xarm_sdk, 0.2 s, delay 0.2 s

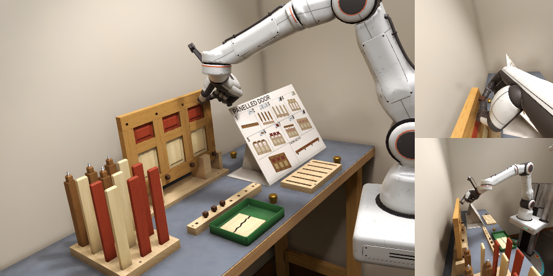R 718 -249 289, 67 -27 -69, -37 -93 0, 0, tips 25 51 154, 26 80 156, 9 64 89, -14 61 80, -31 60 72. Base. Camera 99 1050 610, 42 -85 -30, -91 -41 -11
arm.set_servo_cartesian([718.0, -249.5, 288.9, 179.7, -46.0, -21.7])
arm.set_gripper_position(0)
arm.move_thumb(24.8, 51.0, 154.2)
arm.move_index(25.9, 80.0, 156.2)
arm.move_middle(9.3, 63.8, 89.1)
arm.move_ring(-14.0, 61.2, 79.5)
arm.move_little(-31.2, 59.7, 72.3)
base.move(0.0, 0.0, 0.0)

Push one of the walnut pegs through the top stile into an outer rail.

arm.set_servo_cartesian([727.3, -251.9, 289.3, 179.7, -46.1, -21.7])
arm.move_thumb(25.5, 56.8, 151.7)
arm.move_index(27.1, 73.6, 153.3)
arm.move_middle(9.3, 63.9, 89.0)
arm.move_ring(-14.2, 61.6, 79.2)
arm.move_little(-30.7, 59.7, 72.3)
base.move(0.0, 0.1, 0.0)
